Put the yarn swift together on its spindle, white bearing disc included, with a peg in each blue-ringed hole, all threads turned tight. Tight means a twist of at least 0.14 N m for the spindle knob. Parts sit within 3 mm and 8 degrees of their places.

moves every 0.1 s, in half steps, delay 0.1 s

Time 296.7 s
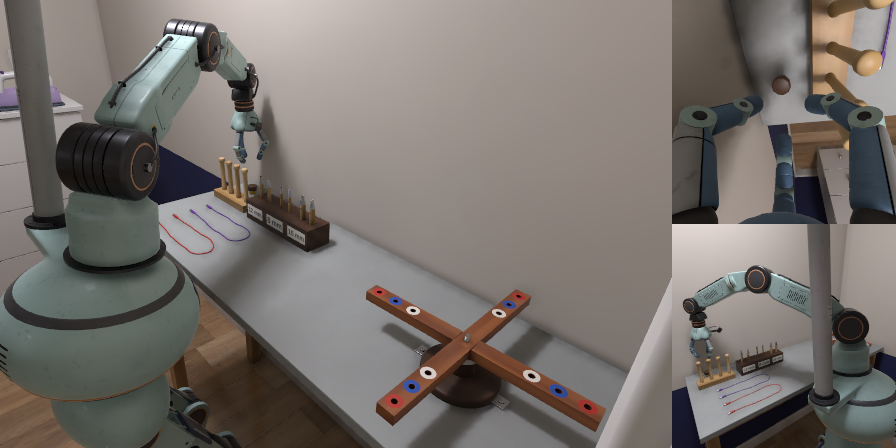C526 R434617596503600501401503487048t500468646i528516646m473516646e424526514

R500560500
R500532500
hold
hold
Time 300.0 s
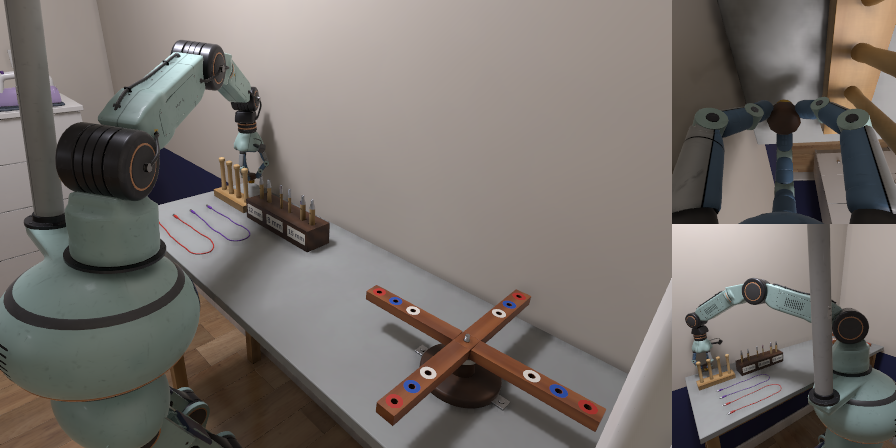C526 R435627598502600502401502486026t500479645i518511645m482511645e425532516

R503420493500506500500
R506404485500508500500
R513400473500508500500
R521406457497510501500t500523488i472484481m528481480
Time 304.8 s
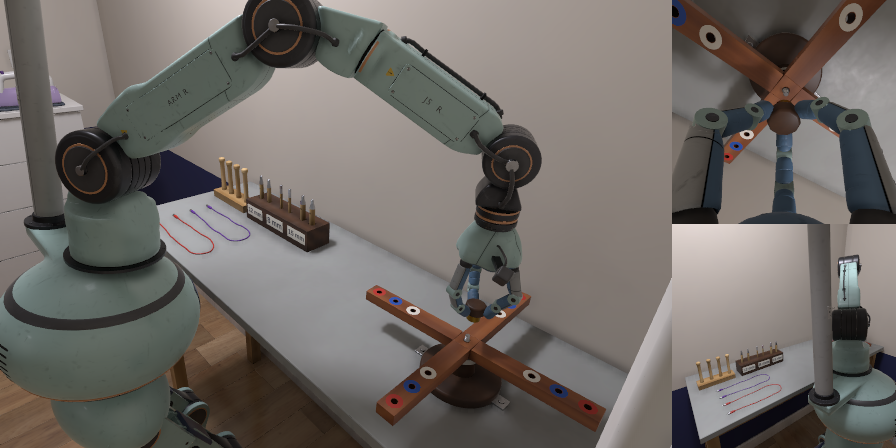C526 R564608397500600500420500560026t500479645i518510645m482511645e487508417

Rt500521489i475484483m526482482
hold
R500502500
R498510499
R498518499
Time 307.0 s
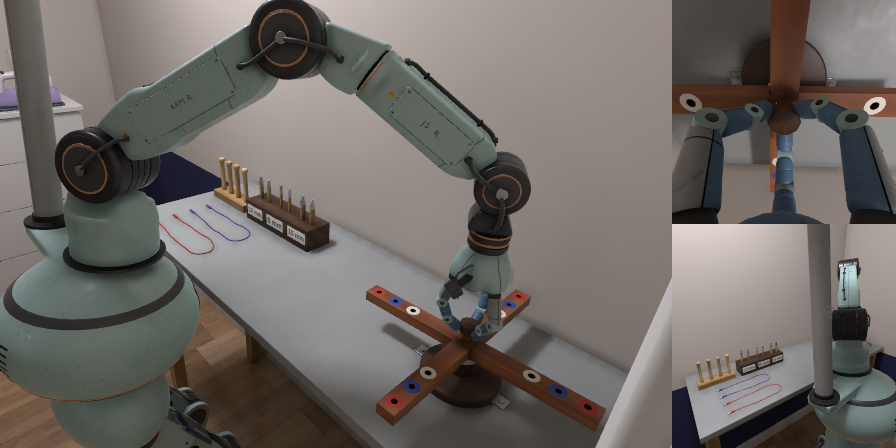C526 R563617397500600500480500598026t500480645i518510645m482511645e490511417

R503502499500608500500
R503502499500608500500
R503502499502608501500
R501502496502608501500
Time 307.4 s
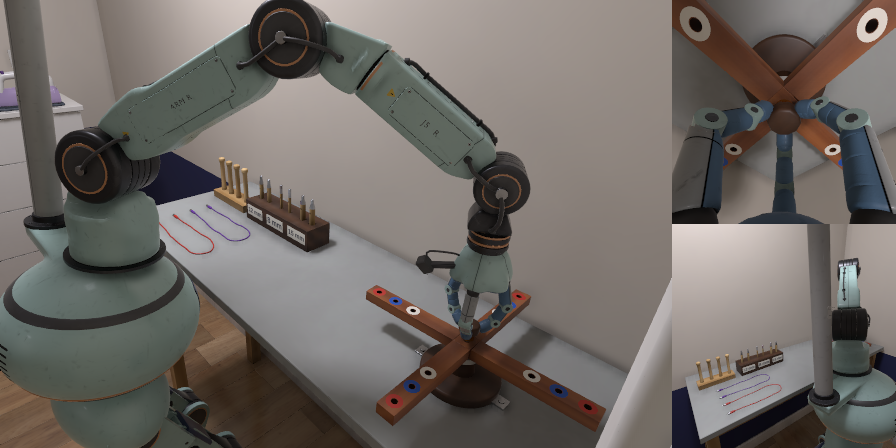C526 R563617397500600500566500575026t500479645i518510645m482511645e490512417

R501502496500608500500
R501502498500608500500
R501502498500608500500
R501502496500608500500
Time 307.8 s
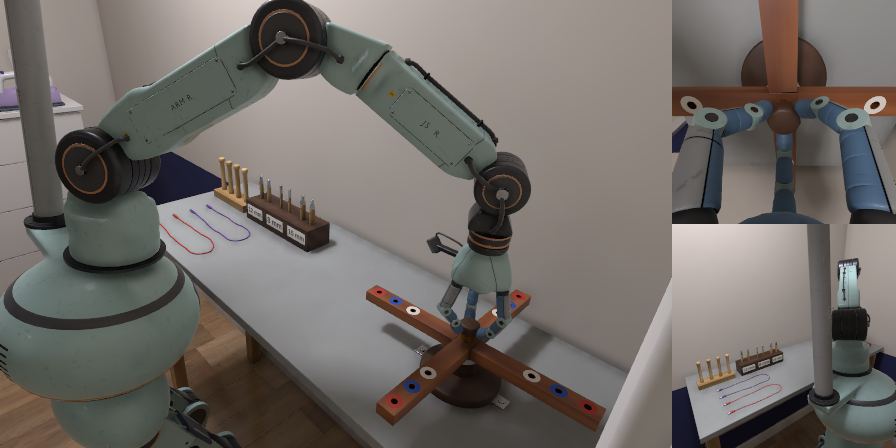C526 R563617397500600500600500504026t500479645i518510645m483511645e490512417

R501502496500606500500
R499502497500608500500
R499502497500610500500
R499502497500608500500
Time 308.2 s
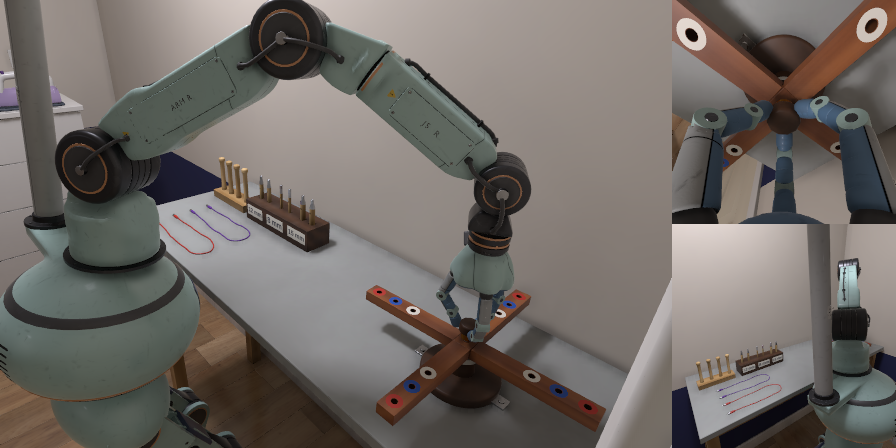C526 R563617397500600500572500430026t500479645i518510645m483511645e490511417

R499502497500608500500
R499502497500608500500t500530482i464480471m534476470
R499502497500606500500
R499502497499608502500
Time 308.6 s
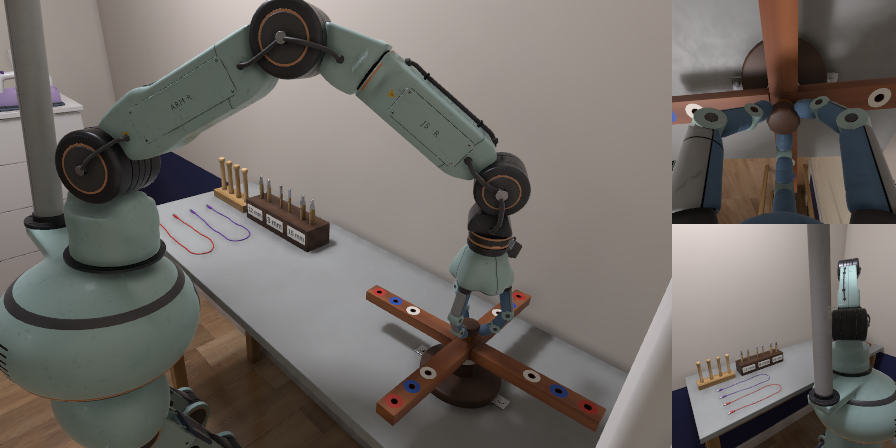C526 R563617397501600500499500400026t500479645i518510645m482510645e490511417

R498502499499608502500
R498502499500610500500
R498502499500610500500
R500502500499608502500
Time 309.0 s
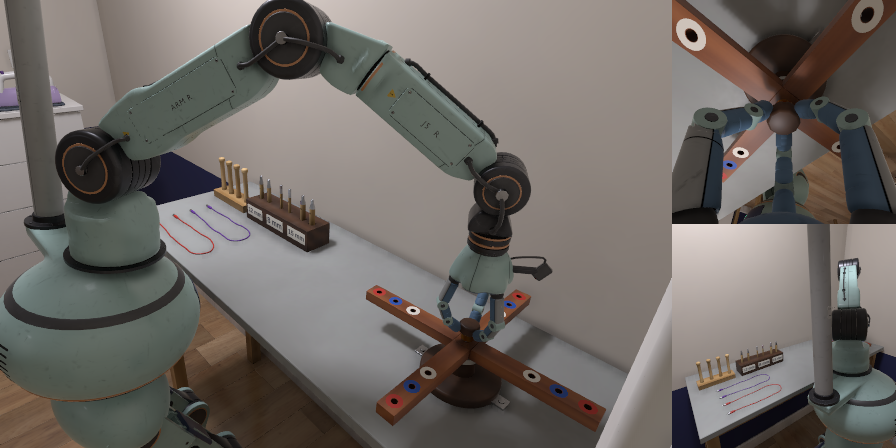C526 R563617397501600500427501432026t500479645i518510645m482510645e490511417

R500502500499608502500
R500502500500600500500
R500502500500562500500
R500502500500522500500
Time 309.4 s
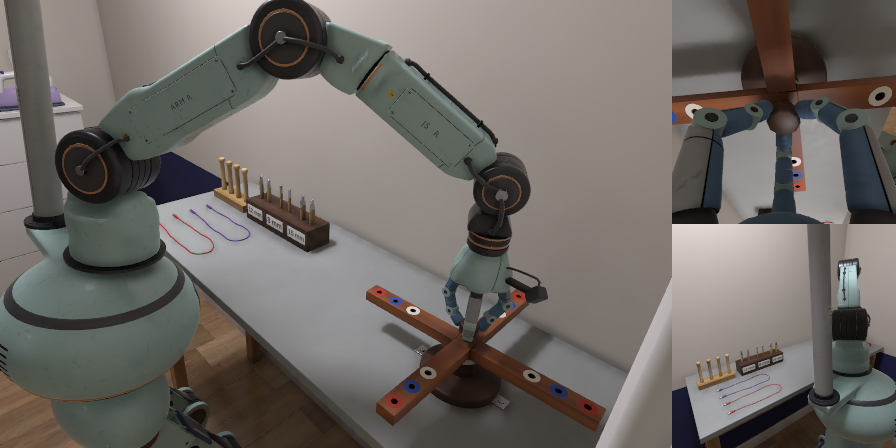C526 R563617397501600500400501500026t500479645i518510645m482510645e490511417

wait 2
Rt500523488i472483481m528481480
Rt500508497i489494495m510492495
R500500500t500499500i501500500m499500500
Rt500497500i502502500m498501500
R501502498499498502500i502501500m498501500
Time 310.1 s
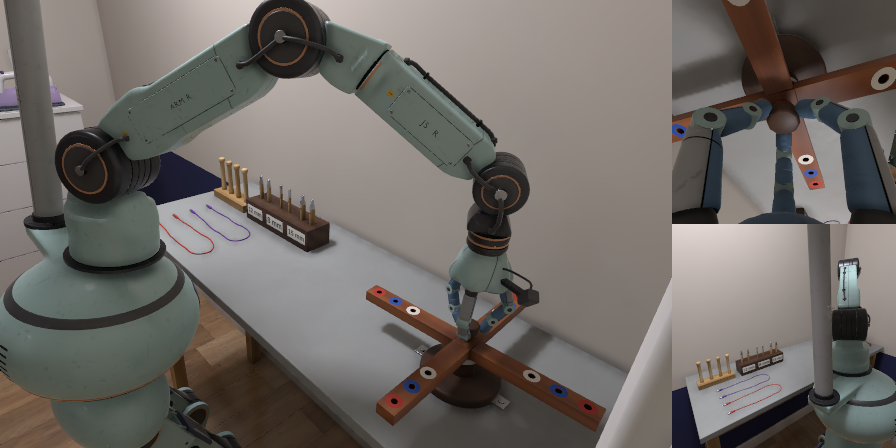C526 R563617397501600500400501504029t500477645i519511646m480511646e489511417

R501500498499490502500
R502500501500454500500
R500500500501414498500
R500500500501394498500t500501500
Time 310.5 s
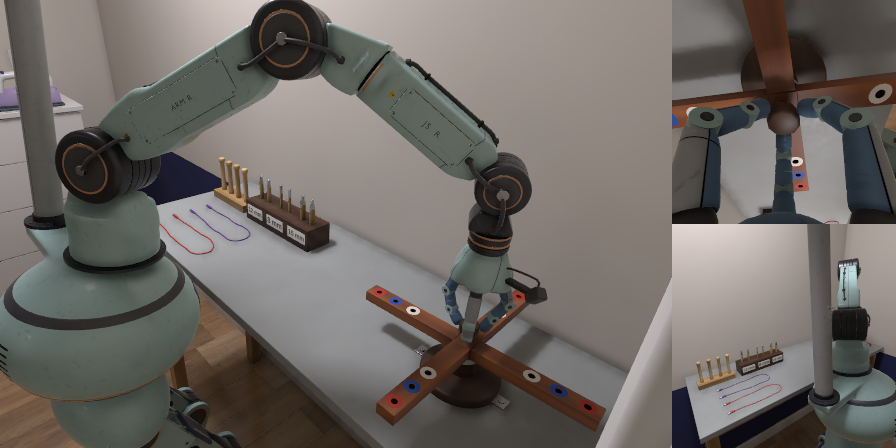C526 R563617397500600500404500470033t500476645i521512646m479512646e490512417

R500498500500390500500
R500500500500392500500
R500500500500390500500
R500500500500390500500
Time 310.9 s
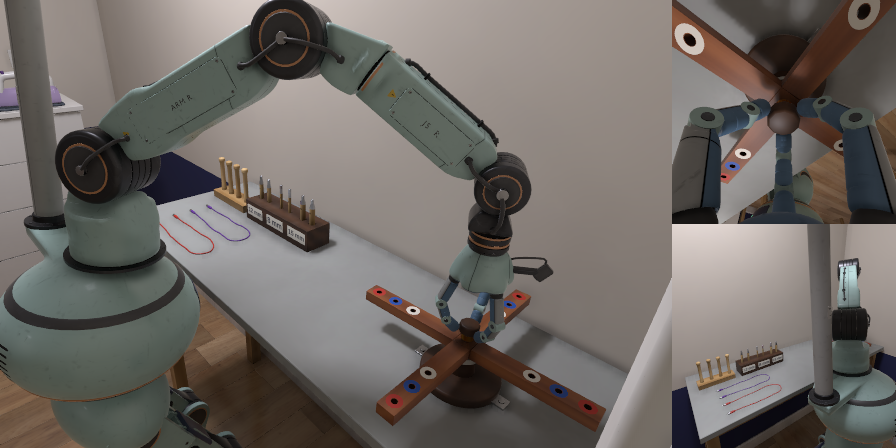C526 R563617396500600500457500410032t500476645i521512646m479512646e490512417

R500500500500392500500
R500500500501392498500
R500500500501390498500
R501500498500390500500t500500499
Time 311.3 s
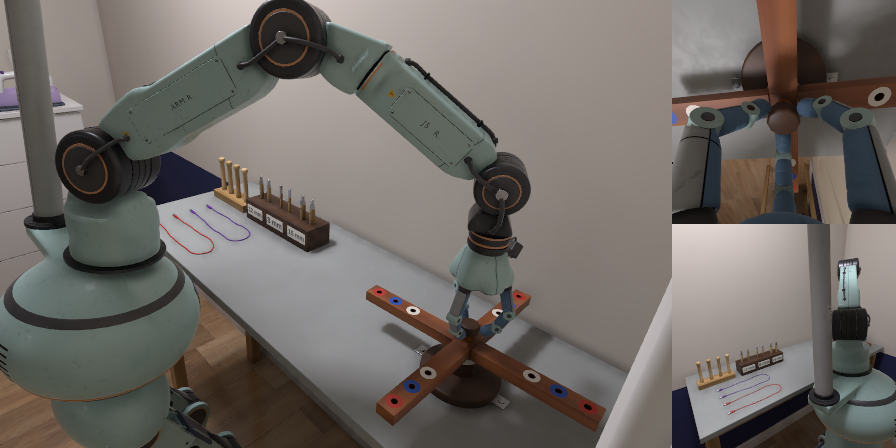C526 R563617397501600500528500404032t500476645i521512646m479512646e490511417

R501500498500390500500
R500500500500390500500t500501499
R500500500500392500500
R500500500500390500500
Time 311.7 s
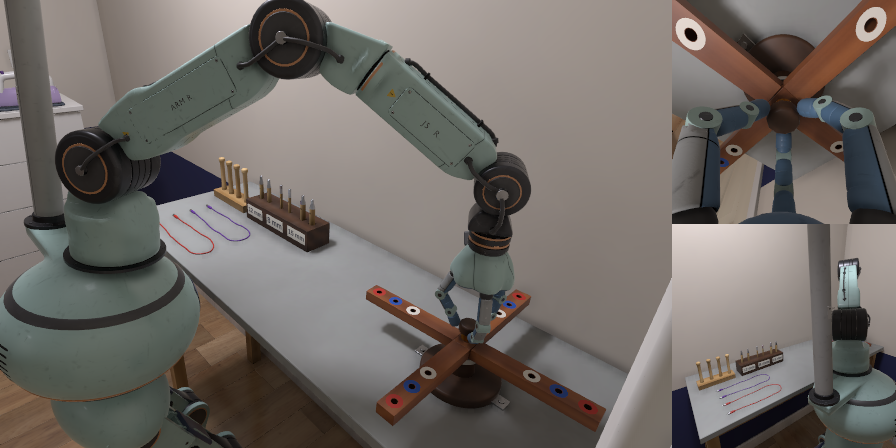C526 R563617396500600500589500455033t500476645i521512646m479512646e490511417

R500500500500390500500
R500500500500390500500t500501500
R500500500500390500500
R500500500500390500500
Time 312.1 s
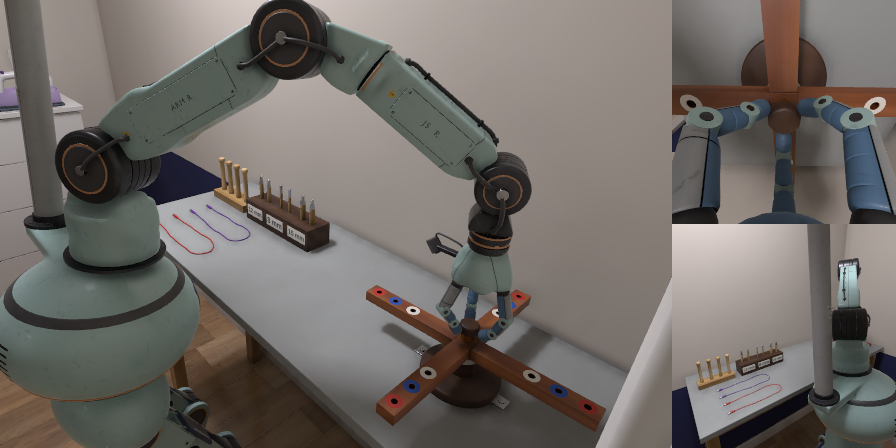C526 R563617397500600500593500536032t500476645i521512646m479512646e490512417

R500500500500392500500
R500500500500390500500
R500500500501392498500
R500500500501390498500t500499500
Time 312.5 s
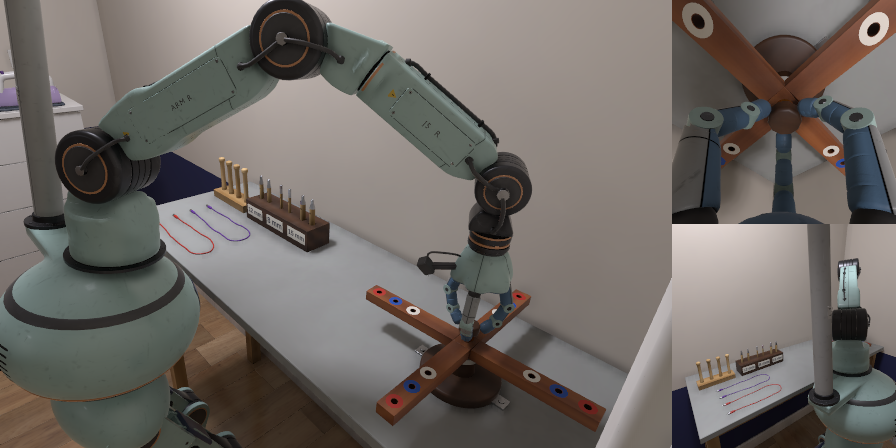C526 R563617397500600500527500596032t500477645i521512646m479512646e490511417

R500500500500390500500i499500499
R500502500500392500500
R500502500500392500500t500501502i498499501m503499501
R501500498499390497500t500501502i503501502
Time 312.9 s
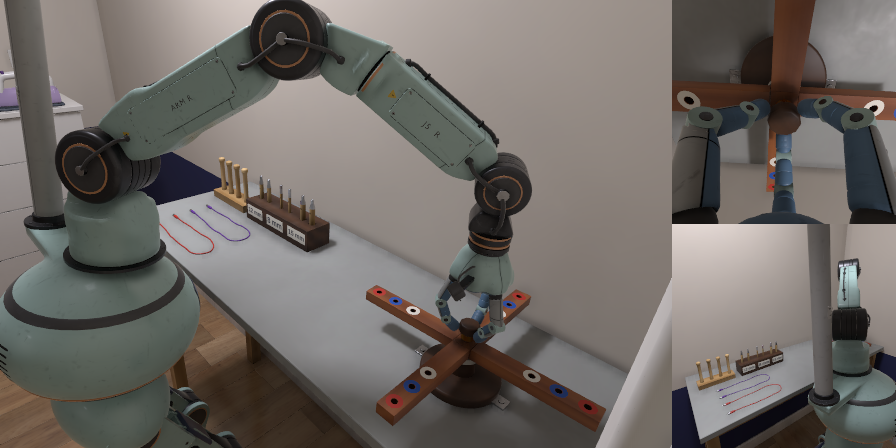C526 R563617396500600500448500585032t500476645i521512645m479512646e490512417

R500498500501398498500i503501501m499501500
R498500499500436500500t500504500m499501500
Rt500505500i501501500
R500500500500496500500t500501500i499499500m502499500
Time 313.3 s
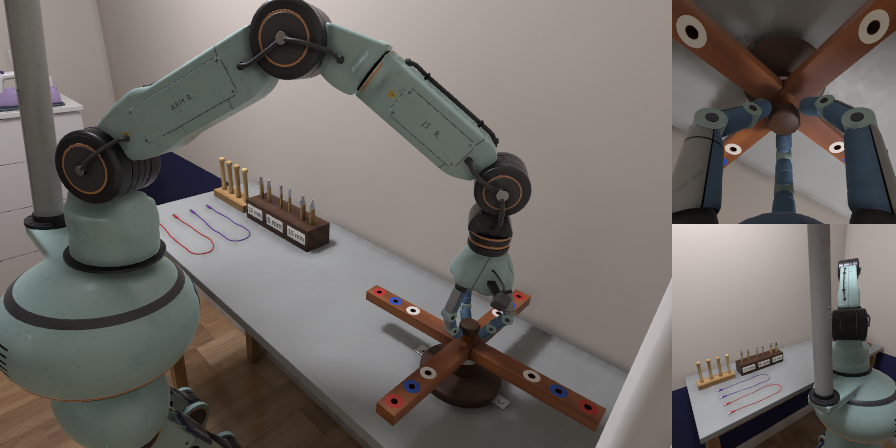C526 R563617396500600500414500550033t500478647i523513646m478513647e490512417

Rt500512494i483490492m518490492
Rt500524486i468482480m532482479
R500500500500508500500t500528483i468482477m535480474
R500500500500546500500t500523488i475486484m528484481
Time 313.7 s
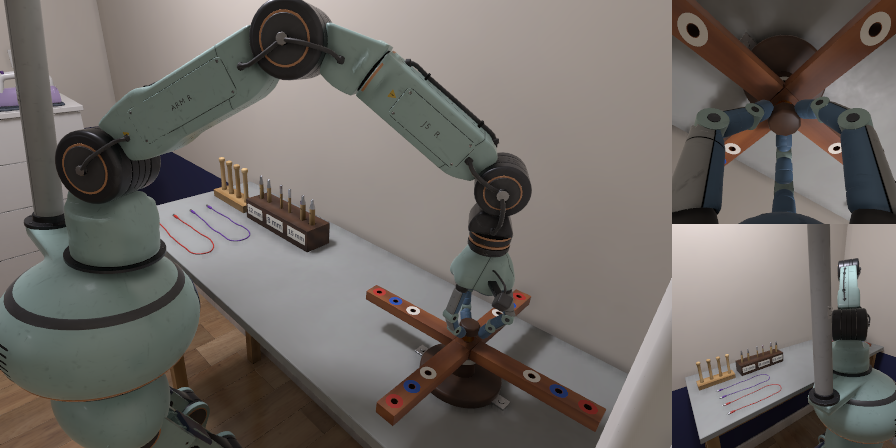C526 R563617396500600500415500552026t500480646i518510645m481512646e490512417

R500500500500588500500t500522488i474486484m528482481
R500500500500606500500t500523487i473486483m528481480
R500500500499608502500t500526485i469484479m532479476
R500500500499610502500t500529482i466482475m535478472
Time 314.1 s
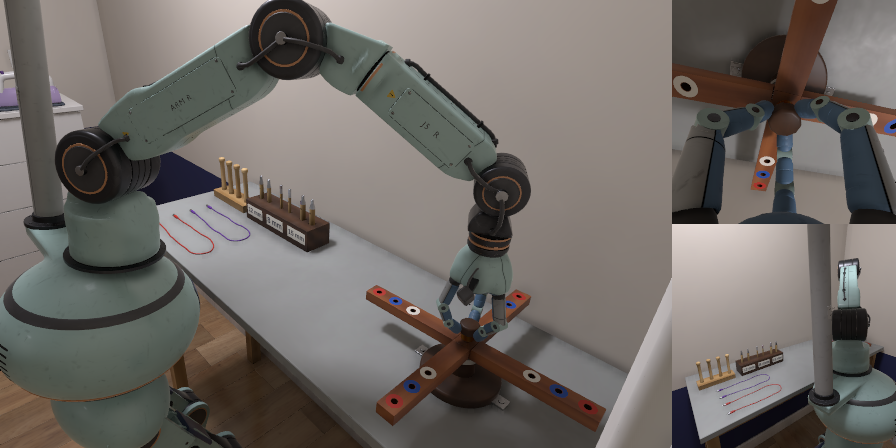C526 R563617396500600500461500592026t500480645i519510645m481512646e490512417

R500498500500608500500t500530480i465481472m536477469
R500498500500610500500
R502500501500610500500t500530481m536476469
R502498501500608500500
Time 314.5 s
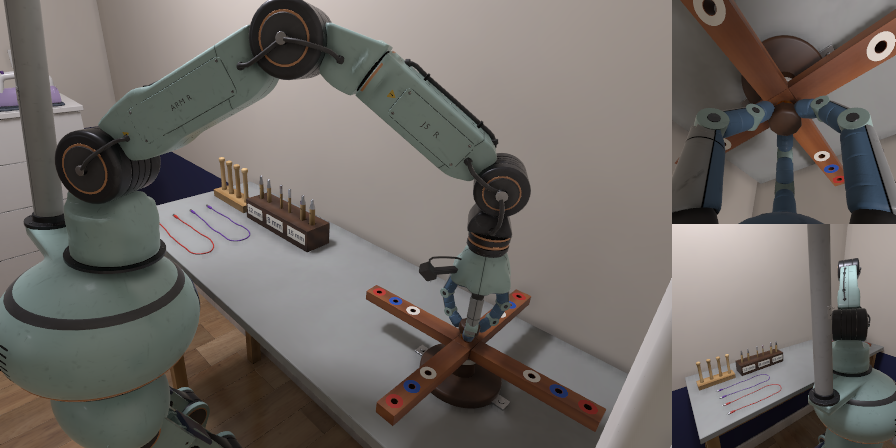C526 R563617396500600500551500586026t500481645i519509645m482512645e490512417

R502498501500610500500
R503498499500612500500
R503498499500610500500
R503498499500608500500i464483472m534475470
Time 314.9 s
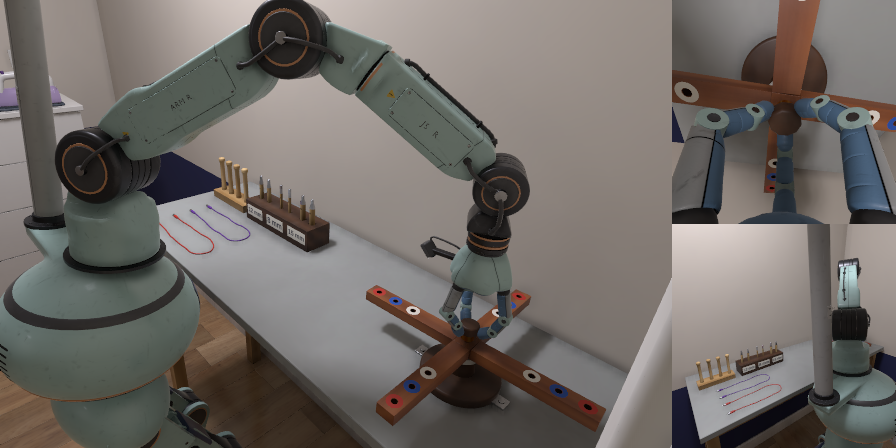C526 R563617397500600500595500530026t500480645i519509645m482512645e490511417

R503498499500608500500
R503498499500610500500
R501498496500610500500
R501498496500610500500
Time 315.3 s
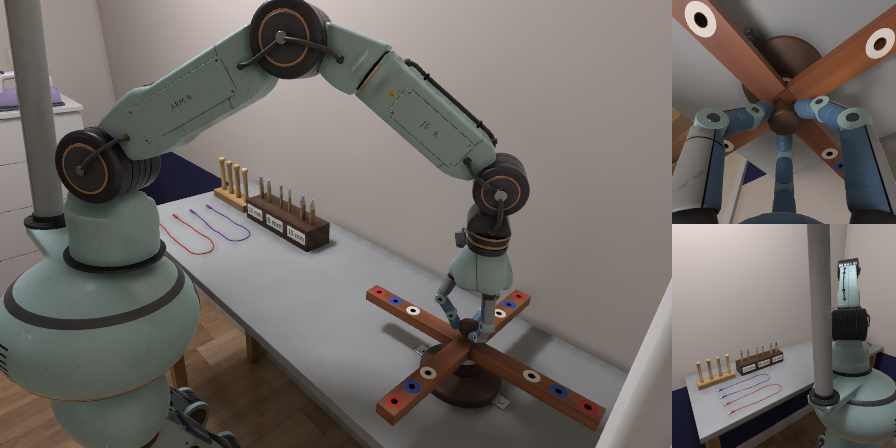C526 R563617397500600500581500442026t500480645i519509644m482511645e490511417

R501498496500608500500
R501498496500610500500
R501498496500610500500
R500498496500608500500
